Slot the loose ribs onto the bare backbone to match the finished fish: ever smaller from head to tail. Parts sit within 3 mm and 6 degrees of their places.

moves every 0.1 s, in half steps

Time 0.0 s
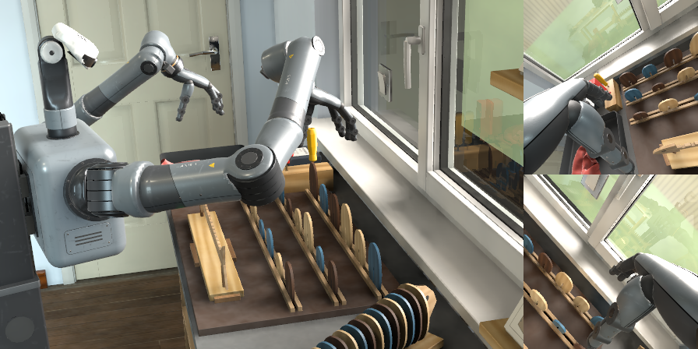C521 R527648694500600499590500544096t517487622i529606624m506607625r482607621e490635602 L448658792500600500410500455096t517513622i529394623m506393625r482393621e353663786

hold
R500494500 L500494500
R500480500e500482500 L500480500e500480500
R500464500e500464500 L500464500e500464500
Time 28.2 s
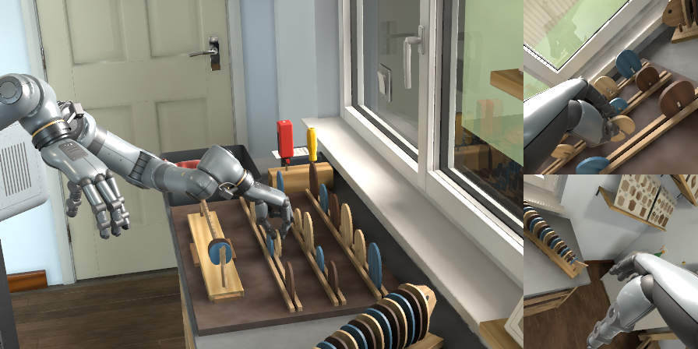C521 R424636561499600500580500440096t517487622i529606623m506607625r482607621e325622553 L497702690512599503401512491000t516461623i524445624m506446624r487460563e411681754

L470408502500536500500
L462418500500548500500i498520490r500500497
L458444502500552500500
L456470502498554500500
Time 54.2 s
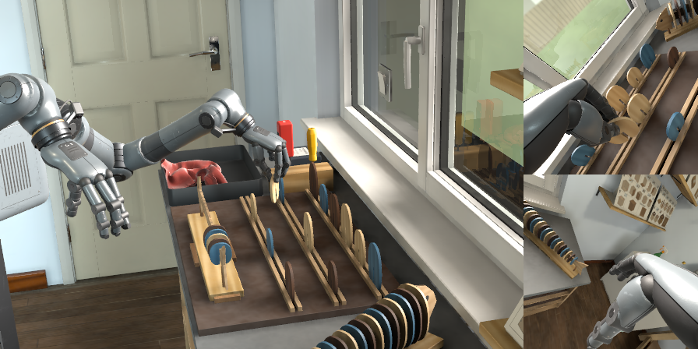C521 R424635561499600500580500440096t517487622i529606623m506607625r482607621e325622553 L495686737513599499407512533000t516463623i524447625m506447624r487460560e390681767

L434498448498556500500r500499498
L436500448498556500500
L436500446498556500500
L436502446498556502500r500499498
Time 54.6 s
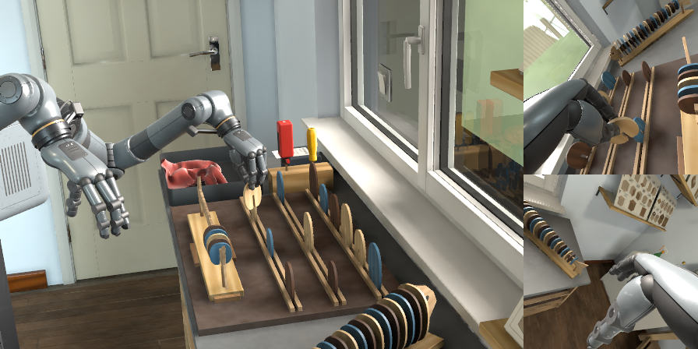C521 R424635561499600500580500440096t517487622i529606623m506607625r482607621e325622553 L483686727512599494425513565000t516463623i524447625m506447624r487459558e384681769

L436502446498556502500
L438500446498556500500
L438500448498554500500
L442500452498550500500
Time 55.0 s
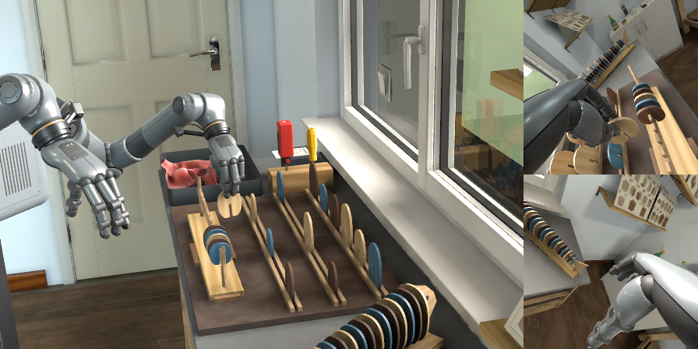C521 R424636561499600500580500440096t517487622i529606623m506607625r482607621e325622553 L467686714508599489462513591000t516463623i524447625m506447624r487458556e383681769

L454502460500542500500
L466506470500530502500
L482508484498518502500
L494508494
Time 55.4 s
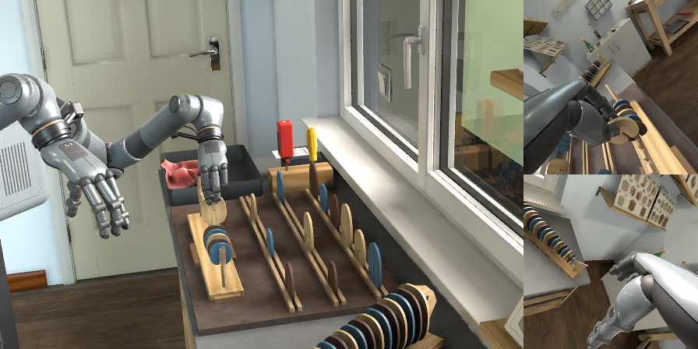C521 R424636561499600500580500440096t517487622i529606623m506607625r482607621e325622553 L459687707505599488483513598000t516463623i524447625m506447624r487458556e384681769

L498504498
hold
hold
L500504498500496504500
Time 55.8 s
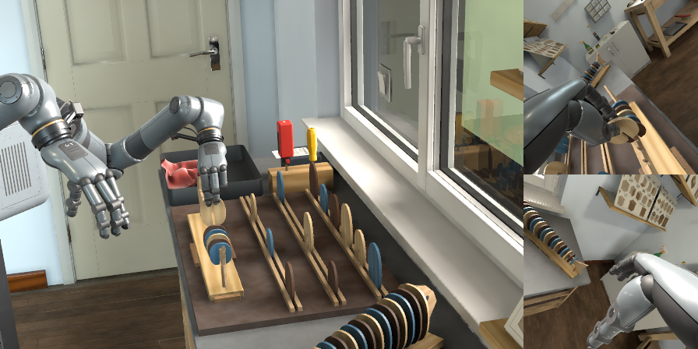C521 R424635561499600500580500440096t517487622i529606623m506607625r482607621e325622553 L459687707504599487484514598000t516463623i524447625m506447624r487458556e384682768

L500510498500494506500
L500520498498496504500
L500532498
L500540500
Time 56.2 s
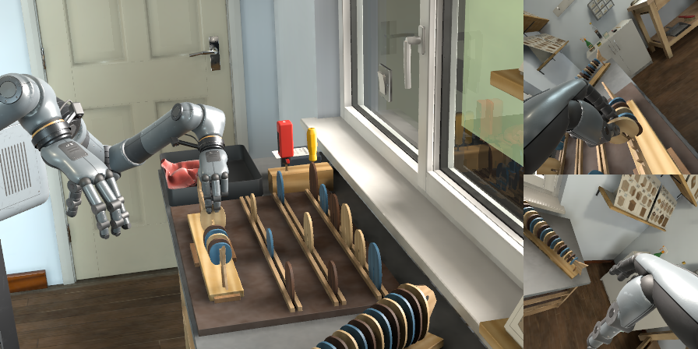C521 R424636561499600500580500440096t517487622i529606623m506607625r482607621e325622553 L459693706502599486481514597000t516463623i524447625m506447624r487458556e382683768

L500544500
L500536500
L500524500
hold
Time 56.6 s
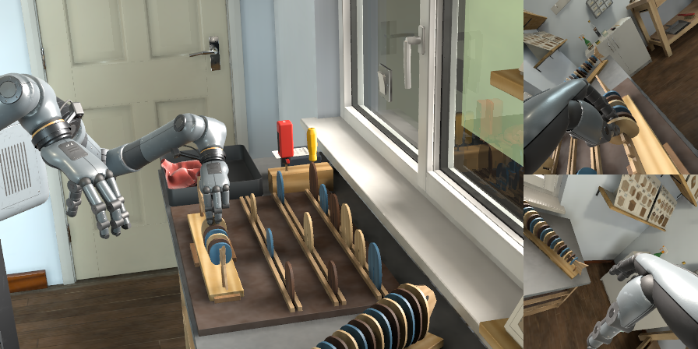C521 R424635561499600500580500440096t517487622i529606623m506607625r482607621e325622553 L459700707502599486481514597000t516463623i524447625m506447624r487458556e380684767

hold
L500500500
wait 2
L500502500t503480492i499511495m500509495r500499500
L500504498t500501500i500501500m500501500r500499500
Li500499500m500499500r500501500
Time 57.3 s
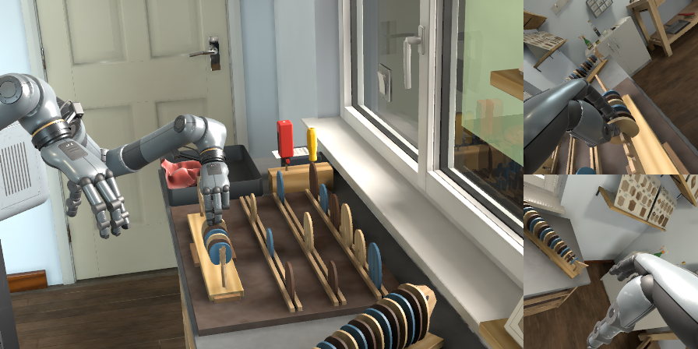C521 R424635561499600500580500440096t517487622i529606623m506607625r482607621e325622553 L459700706502599486481514597001t516464623i524446625m506446624r486458556e379684767

L498500500t500501500i500498500m500498500r500501500
L498498502t500501500i500498500m500498500
L498496502t500502500i500497500m500497500
L500492504t500504500i501493500m500495500r500501504
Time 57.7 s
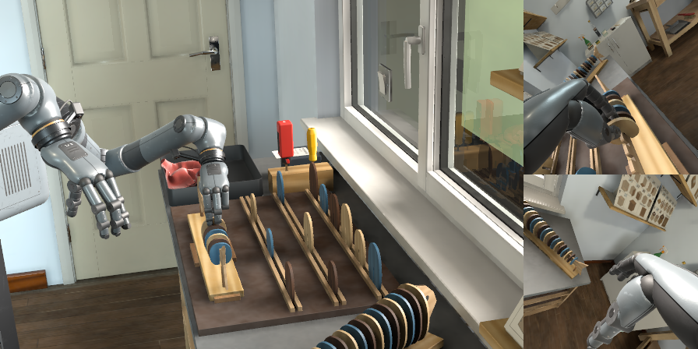C521 R424636561499600500580500440096t517487622i529606623m506607625r482607621e325622553 L459700707502599486481514597005t516466624i524444625m506444624r487459556e379684767

L500490504t501503500i501494499r500501505
Lt501500500i500496499r500500507
Lr500501506
L500498500r500500505
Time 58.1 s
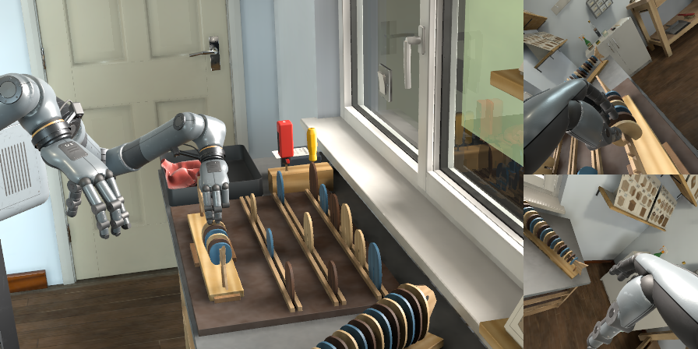C521 R424636561499600500580500440096t517487622i529606623m506607625r482607621e325622553 L459699707502599486481514597012t517468624i525438624m506439624r487460563e379684767

hold
hold
hold
L500490500500498500500t500506500i500495500m500494500
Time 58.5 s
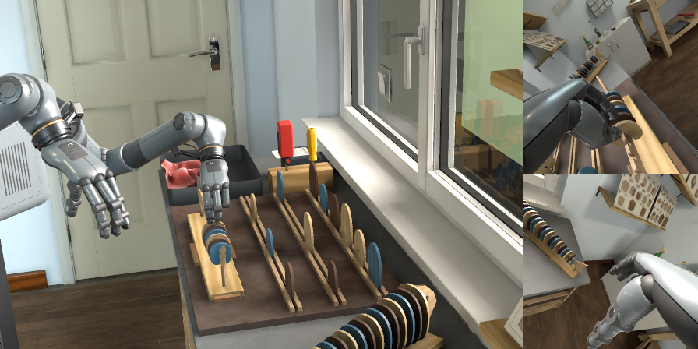C521 R424636561499600500580500440096t517487622i529606623m506607625r482607621e325622553 L459699707502599486481514597012t517467624i525438624m506439624r487460566e379684767

L502480502500494500500t500507500i501493500m500492500
L510476504502486500500
L518478506502476500500m500497500
L528486510500464500500
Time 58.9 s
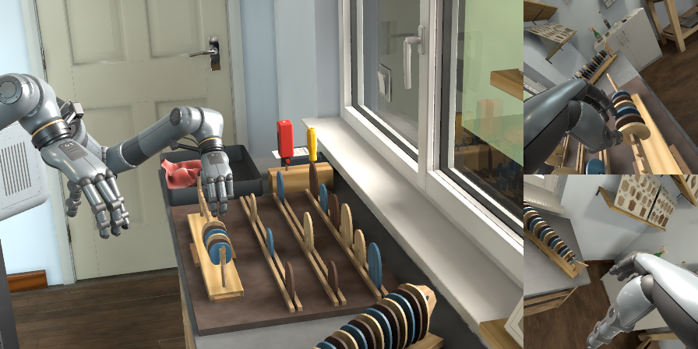C521 R424636561499600500580500440096t517487622i529606623m506607625r482607621e325622553 L462694708504599487468513594026t517474624i525432624m506432624r487460566e380683768

L534496512500454502500
L538502514502448502500
L542502514502444500500
L542500514502444498500
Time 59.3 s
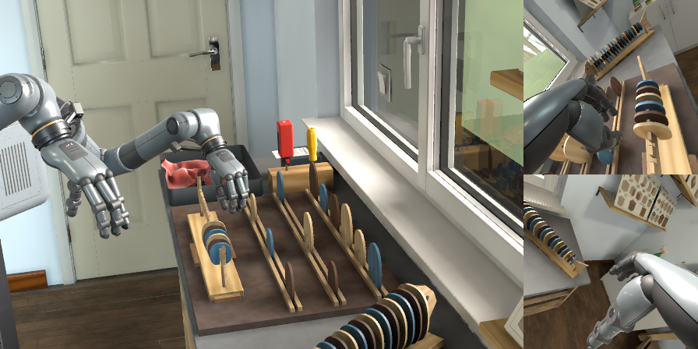C521 R424635561499600500580500440096t517487622i529606623m506607625r482607621e325622553 L471694711507599490434512574026t517474624i525431624m506432624r487460566e379684767

L542500514502444498500
L542500512502444500500
L542502512502444500500
L542504514504446500500
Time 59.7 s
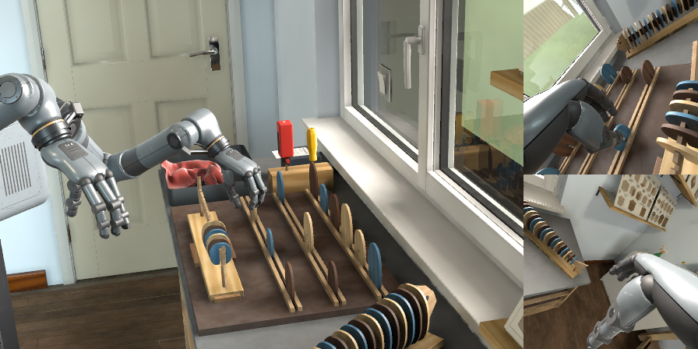C521 R424635561499600500580500440096t517487622i529606623m506607625r482607621e325622553 L480694714511599495409512541026t517474624i525431624m506432624r487460566e381687765

L542510514504446500500
L542526514502444500500
L542544512502446500500
L536558510502454500500
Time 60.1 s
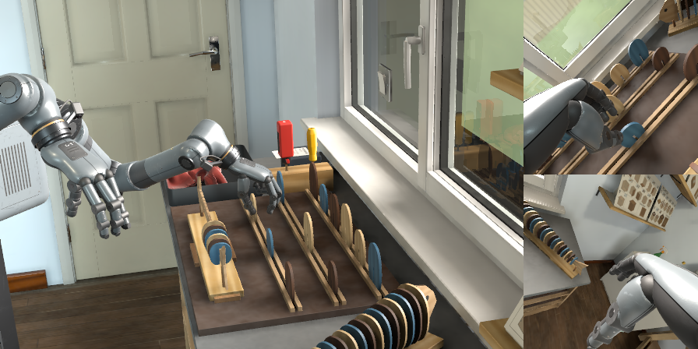C521 R424635561499600500580500440096t517487622i529606623m506607625r482607621e325622553 L489700717511599501401511502026t517474624i525431624m506432624r487460566e387690759

L528560508502462500500
L518548504502474500500
L510530502502488500500
L504514502502496500500
